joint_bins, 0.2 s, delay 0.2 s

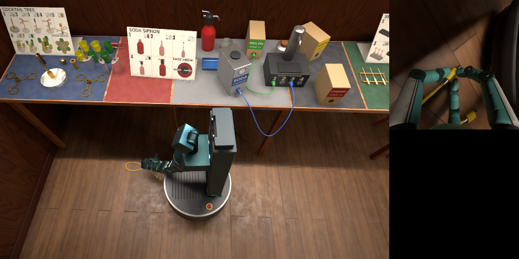R joints 26 24 38 -42 -70 -138, 294 -222 17, -67 2 -74, -33 89 33, 14, tips 0 -17 148, 11 7 148, -13 8 149. Torso joints 30. Base. Camera 23 565 2069, -1 -49 -87, -100 3 -1

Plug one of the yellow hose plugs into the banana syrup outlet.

128 124 141 130 122 122 31 128 128 128 128 128 128 128 128 128 128 128 128 128
